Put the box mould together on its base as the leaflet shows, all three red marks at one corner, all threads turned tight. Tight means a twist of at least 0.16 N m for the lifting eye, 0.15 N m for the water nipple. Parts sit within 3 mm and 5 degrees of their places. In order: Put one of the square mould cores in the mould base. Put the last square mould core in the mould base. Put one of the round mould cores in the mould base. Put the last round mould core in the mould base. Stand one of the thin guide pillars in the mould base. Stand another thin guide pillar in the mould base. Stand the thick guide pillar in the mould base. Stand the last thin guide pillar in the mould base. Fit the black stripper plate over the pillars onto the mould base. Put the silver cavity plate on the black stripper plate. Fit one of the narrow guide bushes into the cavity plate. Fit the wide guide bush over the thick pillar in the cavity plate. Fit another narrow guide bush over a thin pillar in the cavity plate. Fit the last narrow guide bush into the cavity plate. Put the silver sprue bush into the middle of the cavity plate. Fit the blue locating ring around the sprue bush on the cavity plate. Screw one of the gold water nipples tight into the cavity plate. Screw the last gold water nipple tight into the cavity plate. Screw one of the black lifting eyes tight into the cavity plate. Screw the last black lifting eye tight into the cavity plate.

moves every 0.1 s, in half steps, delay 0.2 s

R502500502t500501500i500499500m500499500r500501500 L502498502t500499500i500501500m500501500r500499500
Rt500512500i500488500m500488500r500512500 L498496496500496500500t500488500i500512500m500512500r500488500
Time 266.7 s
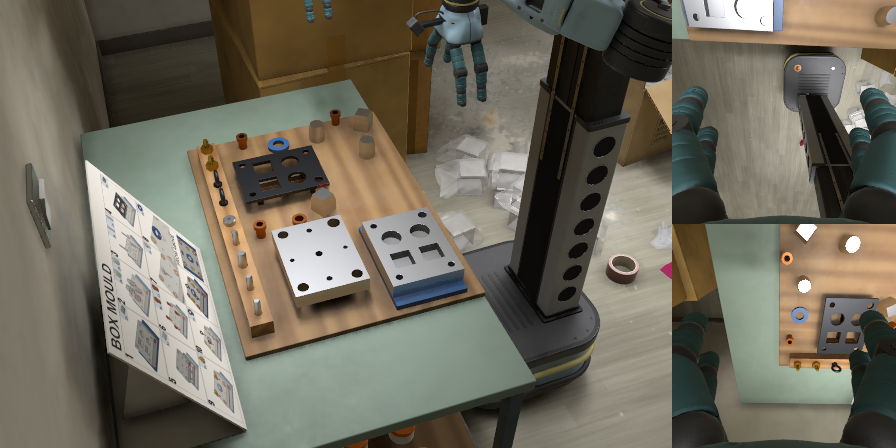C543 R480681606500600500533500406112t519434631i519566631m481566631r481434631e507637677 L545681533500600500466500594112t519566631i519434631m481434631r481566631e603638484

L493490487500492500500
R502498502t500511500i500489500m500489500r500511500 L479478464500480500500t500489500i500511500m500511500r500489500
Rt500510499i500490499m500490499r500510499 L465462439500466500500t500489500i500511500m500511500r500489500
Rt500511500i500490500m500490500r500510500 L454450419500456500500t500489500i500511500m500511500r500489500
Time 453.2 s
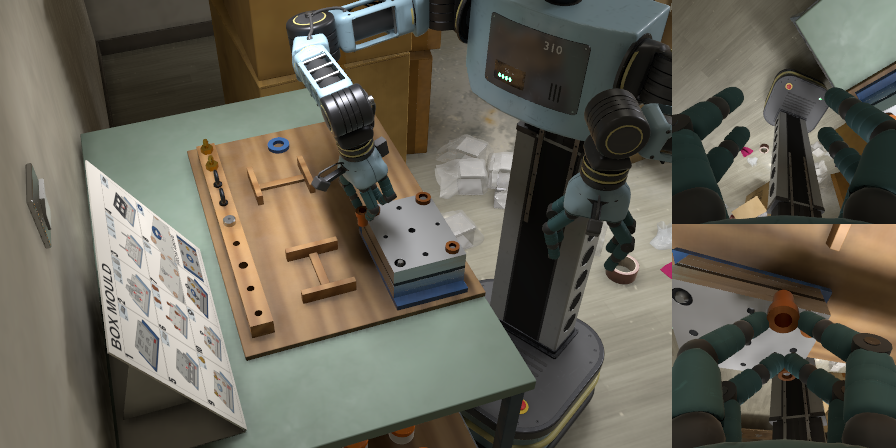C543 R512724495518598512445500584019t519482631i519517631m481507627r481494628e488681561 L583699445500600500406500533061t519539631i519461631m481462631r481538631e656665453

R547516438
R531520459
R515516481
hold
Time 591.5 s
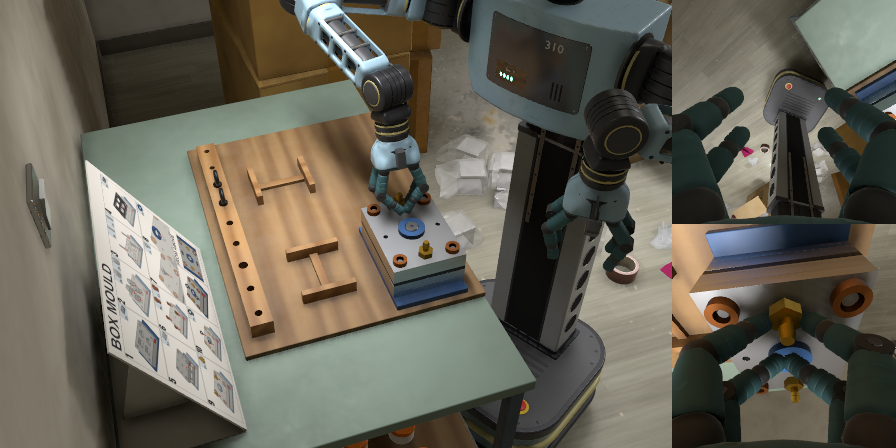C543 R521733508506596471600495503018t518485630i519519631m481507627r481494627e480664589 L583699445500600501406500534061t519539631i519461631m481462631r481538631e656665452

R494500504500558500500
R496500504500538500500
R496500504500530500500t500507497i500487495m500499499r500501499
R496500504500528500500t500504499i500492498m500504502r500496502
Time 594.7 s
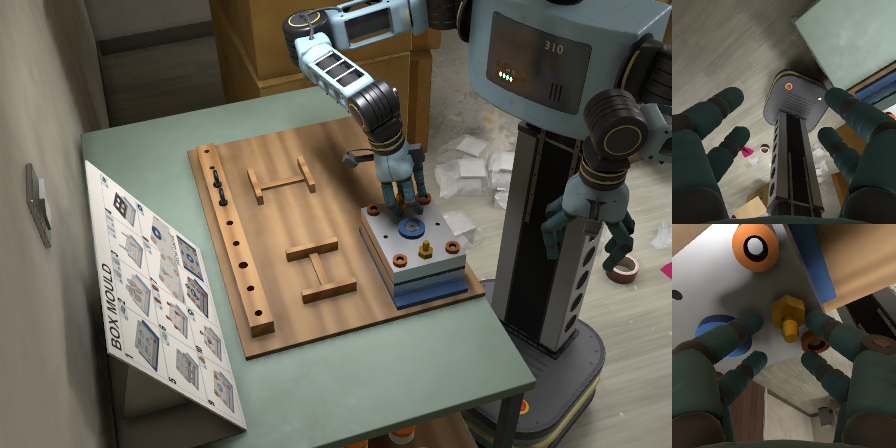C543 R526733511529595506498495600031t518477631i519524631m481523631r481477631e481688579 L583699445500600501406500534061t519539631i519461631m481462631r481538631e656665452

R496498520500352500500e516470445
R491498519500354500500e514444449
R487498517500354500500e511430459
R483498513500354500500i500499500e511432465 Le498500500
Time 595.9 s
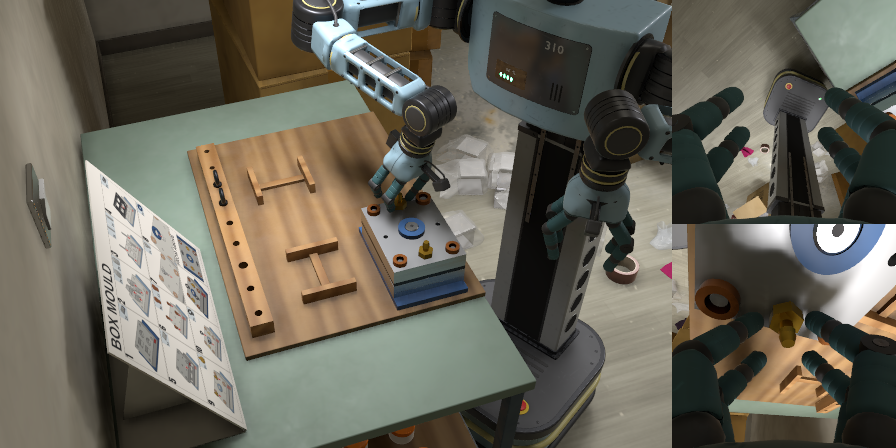C543 R518733515474596513440495420028t518478631i519522631m481522631r481478631e485670567 L583699444500600501406500534061t519539631i519461631m481462631r481538631e656666452

R495500492500418500500t500499501m500497501r500503501
R498500496t500498500i500496500m500497501r500503501
R500500500500488500500t500501499i500499499m500501500r500499500
R500500506500530500500t500506498i500494498m500495498r500505498
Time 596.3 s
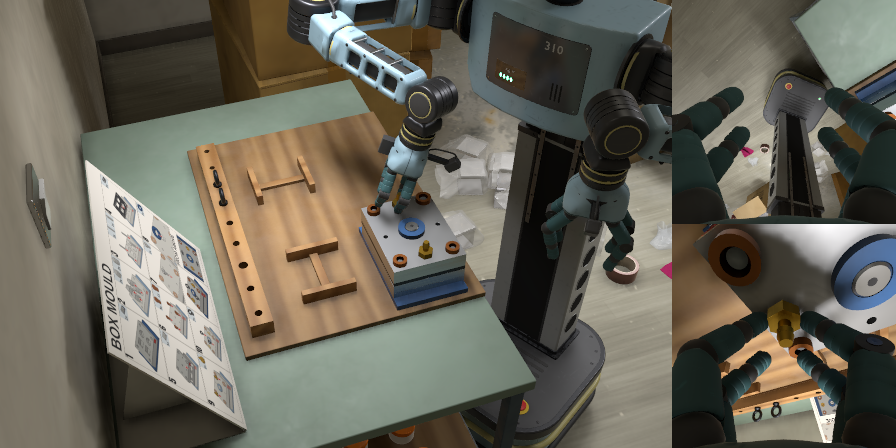C543 R517733513471596498490495401023t518480631i519519631m481518631r481482631e484669571 L583699445500600501406500534061t519539631i519461631m481462631r481538631e656666452

R503500512500572500500t500510497i500489496m500490496r500510496
R507500515500610500500t500511497i500485495m500487495r500513495
R511500515500636500500
R513498515500650502500i500485495r500506498
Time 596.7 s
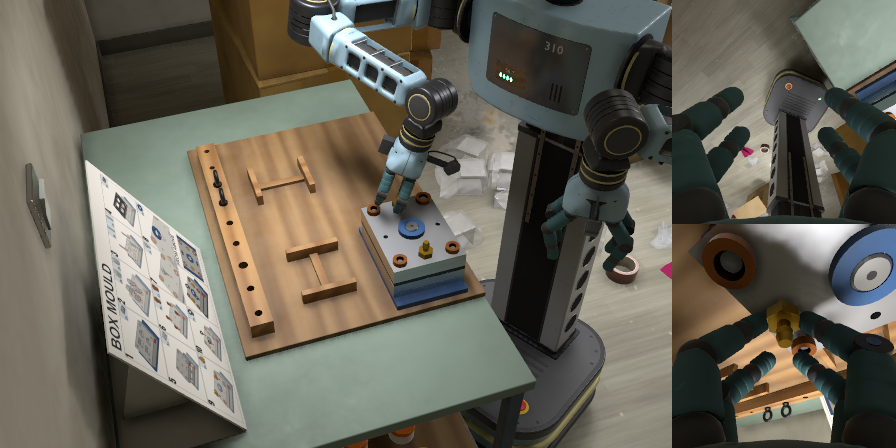C543 R517733514472596507461495408019t518483630i519518631m481511628r481489628e485670569 L583699445500600501406500534061t519539631i519461631m481462631r481538631e656666452

R517498511500656502500e505512486
R519498509500658502500e502512494
R518500505500658500500e496508506
R520500500500658500500e491512517
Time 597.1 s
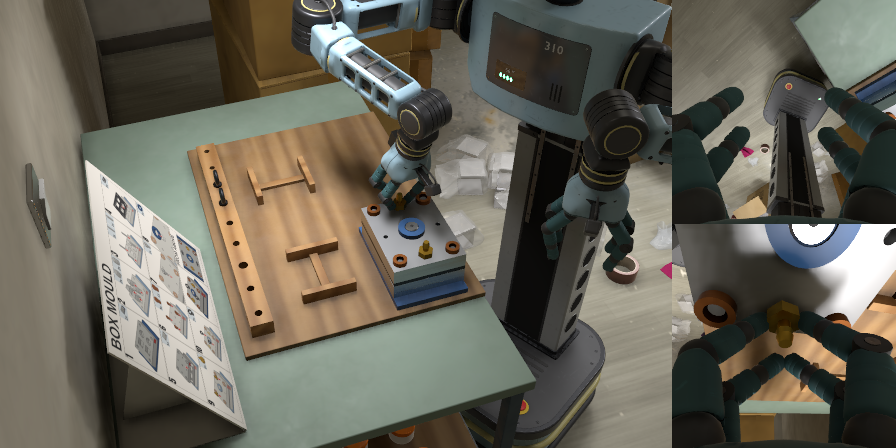C543 R520733516486596526405495469018t518483631i519517631m481507627r481493627e486672566 L583699445500600501406500534061t519539631i519461631m481462631r481538631e656666452

R518500497500658500500e486512529
R515498493500658500500e483514537
R513500489500660500500e481510546
R511500487500660500500e480502556
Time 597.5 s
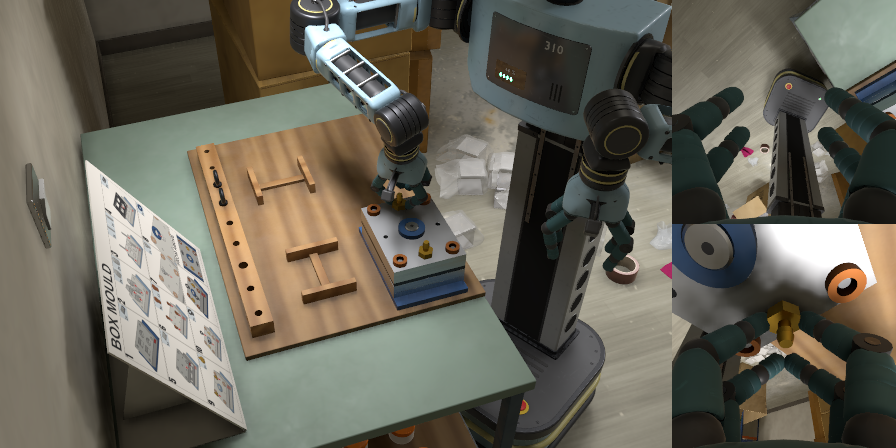C543 R523733516511596527416495553018t518483631i519518631m481507627r481493627e484674570 L583699445500600501406500534061t519539631i519461631m481462631r481538631e656665452

R507500483500660500500
R503498484500658500500
R499498484500658498500
R495498484500658498500
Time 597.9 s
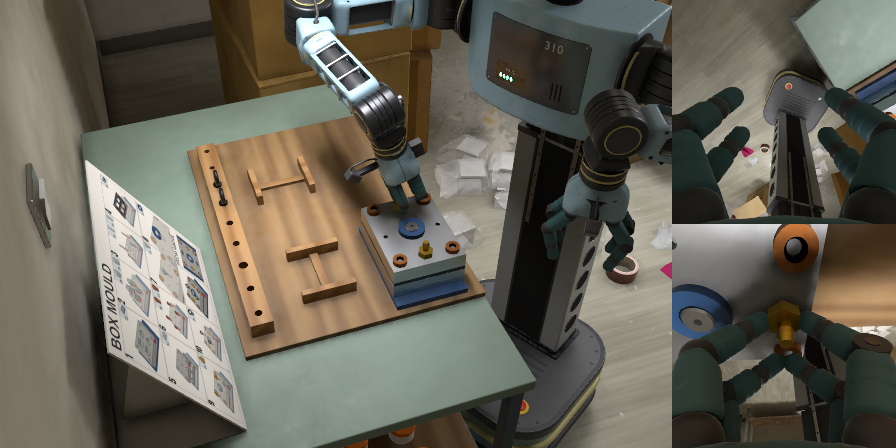C543 R525733513528596508489495599018t518483631i519518631m481507627r481493627e481674579 L583699445500600501406500534061t519539631i519461631m481462631r481538631e656666452

R491500487500658498500
R487500489500658498500
R485500491500658498500e498478528
R484498495500660498500
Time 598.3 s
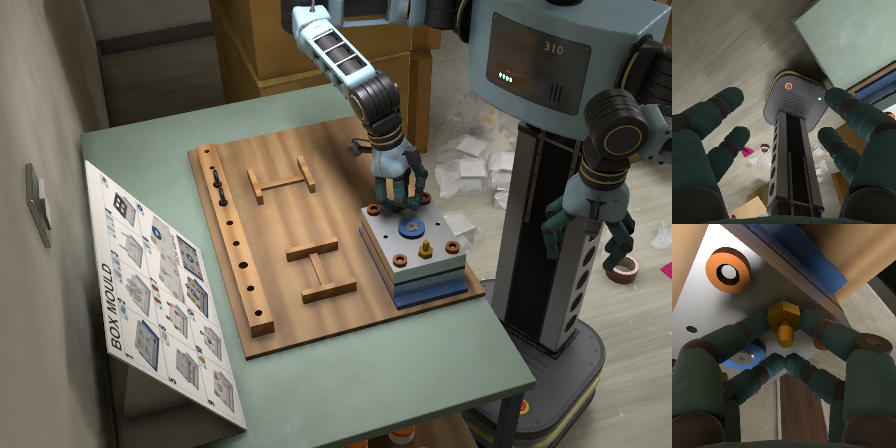C543 R524733509524596484570495572018t518483631i519518631m481507627r481493627e479673588 L583699445500600501406500534061t519539631i519461631m481462631r481538631e656666452

R482500499500660500500
R482500503500660500500
R485498507498654500500
R489498507498614500500
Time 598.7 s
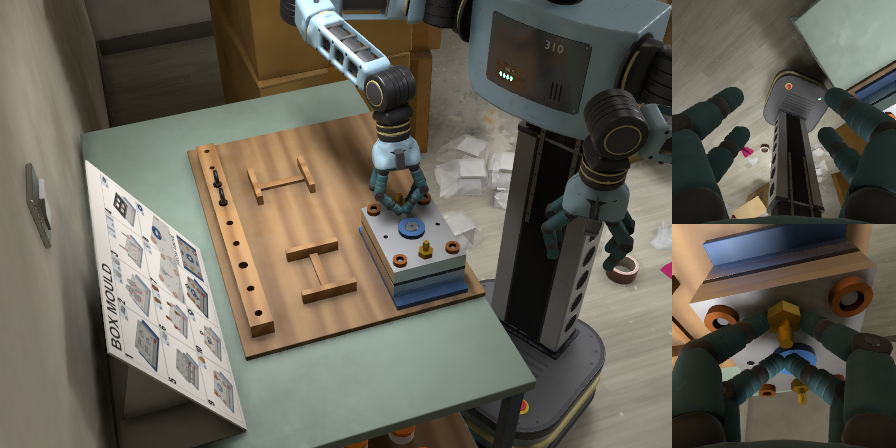C543 R521733508502596471599495491018t518483631i519518631m481507627r481493627e479669588 L583699445500600501406500534061t519539631i519461631m481462631r481538631e656665452

R494498504498566500500
R498498504498528500500
hold
hold
